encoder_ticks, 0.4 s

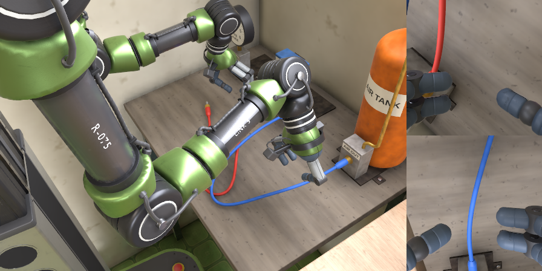R joints -19 -1 101 -35 -103 -83, 448 -143 122, 3 11 -99, -10 99 10, 38, tips 0 -29 129, 12 27 130, -12 27 130. L joints 0 -1 95 -14 -101 -58, 483 197 87, 26 -34 -91, -49 76 -42, 38, tips 0 28 129, 12 -27 130, -12 -27 130. Torso joints 845. Base. Camera 111 -561 794, 22 66 -72, 91 -41 -11
1827,2031,3199,1653,871,1108,38,0,-29,129,12,27,130,-12,27,130,2044,2041,3128,1892,900,1389,38,0,28,129,12,-27,130,-12,-27,130,845,0,0,2048

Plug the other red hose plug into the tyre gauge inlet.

1827,2032,3198,1653,871,1108,39,0,-29,129,12,27,130,-12,27,130,2054,1986,3183,1898,838,1592,38,0,27,129,12,-27,130,-12,-27,130,845,0,0,2048
